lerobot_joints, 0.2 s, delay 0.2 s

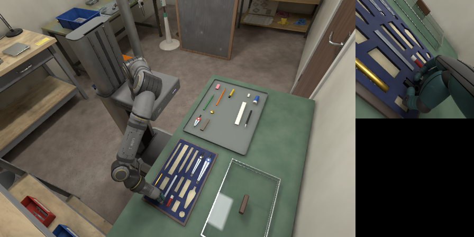R joints 31 66 -45 85 -83 -62 63, 378 -399 13, 0 -1 -100, 100 -1 0, 9, tips 15 24 90, 15 54 91, 6 37 62. Torso joints 567. Base. Camera 628 -493 799, -37 49 -79, 87 49 -11
{"j1.pos": 31.0, "j2.pos": 65.8, "j3.pos": -45.0, "j4.pos": 85.0, "j5.pos": -82.9, "j6.pos": -62.2, "j7.pos": 63.1, "grip.pos": 11, "thumb_x.pos": 14.6, "thumb_y.pos": 24.4, "thumb_z.pos": 90.3, "index_x.pos": 14.9, "index_y.pos": 54.2, "index_z.pos": 91.4, "middle_x.pos": 5.6, "middle_y.pos": 36.9, "middle_z.pos": 61.6, "t1.pos": 567.1, "forward.pos": 0.0, "left.pos": 0.0, "turn_left.pos": 0.0}

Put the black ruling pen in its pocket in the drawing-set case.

{"j1.pos": 26.7, "j2.pos": 61.9, "j3.pos": -48.2, "j4.pos": 89.4, "j5.pos": -84.0, "j6.pos": -64.1, "j7.pos": 64.6, "grip.pos": 12, "thumb_x.pos": 14.6, "thumb_y.pos": 24.2, "thumb_z.pos": 90.3, "index_x.pos": 14.9, "index_y.pos": 55.2, "index_z.pos": 91.4, "middle_x.pos": 5.6, "middle_y.pos": 36.9, "middle_z.pos": 62.7, "t1.pos": 566.8, "forward.pos": 0.1, "left.pos": -0.1, "turn_left.pos": 0.0}
